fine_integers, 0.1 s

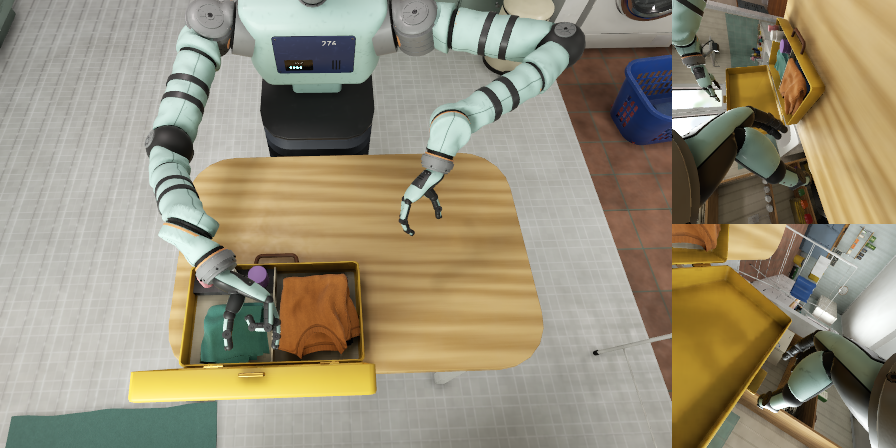R 790 -95 299, 94 0 -33, 0 100 0, 39, tips 13 4 105, 13 75 106, 5 37 63. L 517 228 167, 55 29 -79, -46 89 0, 61, tips 13 -2 105, 18 -76 106, 3 -76 105. Base. Camera 937 28 981, -46 2 -89, 2 100 1
79029,-9514,29898,-5,19106,9,3927,1288,392,10495,1281,7506,10565,514,3652,6254,51665,22798,16687,-5909,24169,2092,6125,1252,-239,10464,1808,-7639,10571,334,-7610,10536,0,0,0

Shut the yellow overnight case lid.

79264,-9528,29827,-6,19107,7,3916,1292,357,10493,1281,7406,10565,509,3658,6185,51660,22798,16685,-5911,24170,2090,6146,1255,-207,10462,1803,-7599,10569,337,-7574,10539,6,27,-1
